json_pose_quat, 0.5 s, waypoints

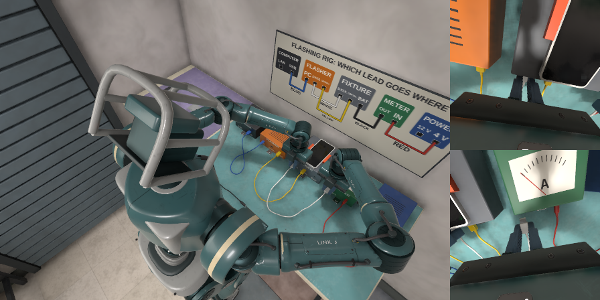R 490 -256 63, 0 1 -100, -2 -100 -1, 15. L 506 -87 41, 0 -1 -100, 0 -100 1, 11. Base. Camera -64 -340 904, 39 48 -79, 72 -69 -6
{"right": {"position": [0.490, -0.256, 0.063], "rotation": [0.006, -1.000, 0.009, 0.000], "gripper": 0.015}, "left": {"position": [0.506, -0.087, 0.041], "rotation": [0.007, 1.000, -0.002, -0.002], "gripper": 0.011}, "base": [0.000, 0.000, 0.000]}

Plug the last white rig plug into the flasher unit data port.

{"right": {"position": [0.491, -0.256, 0.062], "gripper": 0.000}, "left": {"position": [0.517, -0.087, 0.040], "rotation": [0.007, 1.000, -0.005, 0.000], "gripper": 0.000}}
